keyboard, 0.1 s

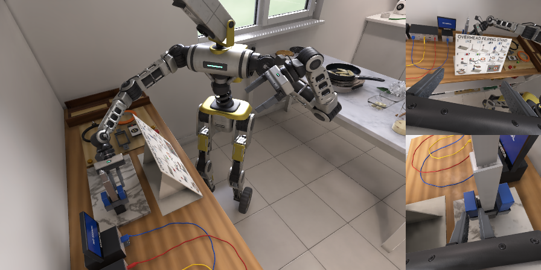R -383 720 567, 33 73 -60, -88 2 -47, 19. L 155 403 674, -80 59 -6, -14 -8 99, 110. Base. Camera 849, -3 64 77, 100 5 0

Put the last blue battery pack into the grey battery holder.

R> a1 r1 w1 z15
